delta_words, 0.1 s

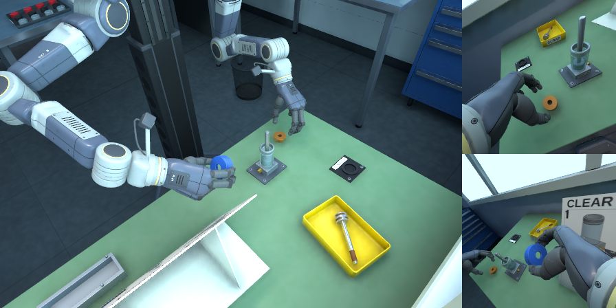R -66 551 471, 50 58 65, 79 0 -61, 46, tips 15 15 124, 24 76 125, 7 77 125, -10 43 56, -22 42 51. L 122 696 762, -19 96 -18, -66 0 75, 58, tips 15 -10 125, 24 -83 125, 6 -83 125, -10 -40 66, -21 -39 59. Base. Camera 751, -5 73 68, 100 7 0

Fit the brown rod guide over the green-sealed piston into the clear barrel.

R right 0 close 15t504534491i498483496m499484496r500499500l501500500 L left 6 down 17 near 5 tipaway 0 close 9t500496500i500505500m500505500r500500499l500500499 B500500500
